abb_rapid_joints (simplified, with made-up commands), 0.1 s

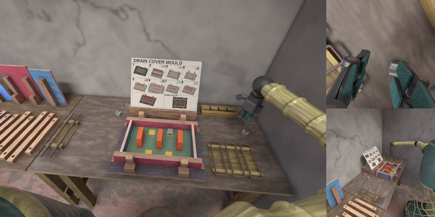R joints 119 96 58 93 -93 -86 -24, 532 -808 890, 0 1 -100, 36 -93 -1, 44. Torso joints 644. Base. Camera 66 -222 1492, 72 -19 -67, -23 -97 3
MoveAbsJ [118.7,96.4,57.6,92.9,-93.0,-86.2,-23.7], v10, fine, tool0;
g_MoveTo 44.4;
Set_torso [643.9];
Set_base [0.0,0.0,0.0];

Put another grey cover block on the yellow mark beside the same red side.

MoveAbsJ [118.2,96.5,56.9,88.6,-93.4,-84.8,-31.3], v300, fine, tool0;
